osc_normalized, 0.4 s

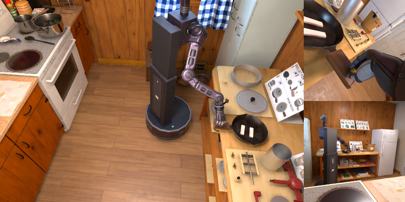R -48 -639 84, -7 -1 -100, -31 -95 3, 13, tips 13 26 104, 18 50 105, 3 52 106, -10 45 102, -23 47 92. Base. Camera -918 -1077 1352, 35 54 -77, 84 -54 0

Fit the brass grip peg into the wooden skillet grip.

[-0.027, 0.025, 0.011, 0.000, 0.000, 0.000, 1.00, 0.006, -0.004, 0.001, 0.000, 0.000, 0.000, 0.000, 0.000, 0.000, 0.000, 0.000, 0.000, 0.000, 0.000, 0.000, 0.000, 0.000, 0.000]
